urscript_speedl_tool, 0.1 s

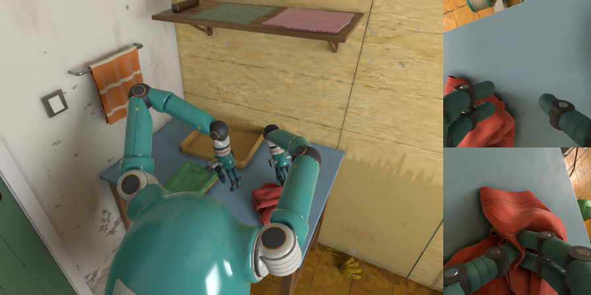R 238 895 904, 25 82 -51, 35 -57 -74, 0, tips 0 -6 142, 12 7 144, -12 7 144. L -4 799 834, 12 99 -7, -64 13 76, 44, tips 0 31 146, 12 -30 147, -12 -30 147. Base. Camera 1718, -2 60 80, 100 4 0

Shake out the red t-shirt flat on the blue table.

speedl(in_tool([0.000, 0.004, -0.008, 0.18, 0.01, 0.11]), a=5) # right
rq_move(255) # right
set_thumb([0.000, 0.000, 0.000]) # right
set_index([0.000, 0.000, 0.000]) # right
set_middle([0.000, 0.000, 0.000]) # right
speedl(in_tool([0.000, 0.000, 0.000, 0.00, 0.00, 0.00]), a=5) # left
rq_move(166) # left
set_thumb([0.000, 0.000, 0.000]) # left
set_index([0.000, 0.000, 0.000]) # left
set_middle([0.000, 0.000, 0.000]) # left
set_base([0.000, 0.000, 0.00])
